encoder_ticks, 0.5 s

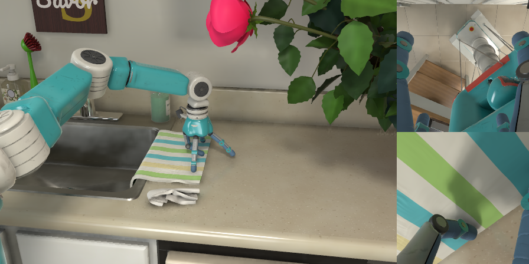R joints 86 61 128 66 72 73 -150, 200 -787 3, -3 -1 -100, -71 -70 2, 73, tips 0 11 109, 92 0 112, 0 98 106, -88 0 114. L joints 145 31 -90 85 -34 88 -10, 287 -41 328, 0 0 -100, 0 -100 0, 126, tips 0 73 123, 73 0 123, 0 -73 123, -73 0 123. Torso joints 437. Camera -657 -147 578, 73 -54 -42, -60 -80 0
3025,2744,3504,2803,2870,2876,340,73,0,11,109,92,0,112,0,98,106,-88,0,114,3702,2400,1027,3020,1657,3048,1935,126,0,73,123,73,0,123,0,-73,123,-73,0,123,437

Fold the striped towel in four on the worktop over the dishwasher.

2919,2849,3551,2665,2867,2887,344,73,0,11,109,93,0,111,0,98,106,-86,0,116,3702,2398,1027,3018,1657,3049,1935,126,0,73,123,73,0,123,0,-73,123,-73,0,123,437
